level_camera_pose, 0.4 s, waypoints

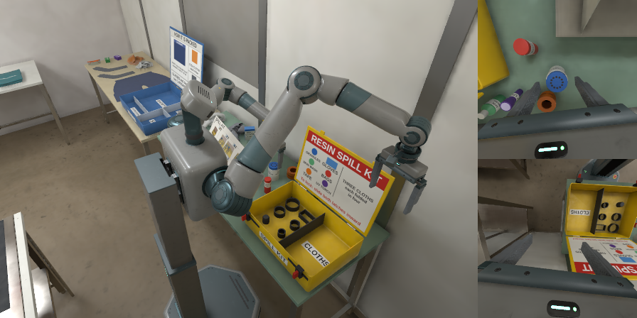R 474 749 710, 0 100 0, -48 0 88, 128. L 160 1114 1346, 0 100 0, -57 0 82, 90. Base. Camera 2094, -2 63 78, 100 4 0
R619687428500600500452500588128 L540778587500600500443500582090 B500500500

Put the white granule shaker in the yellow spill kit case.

L540790586500600500443500582090
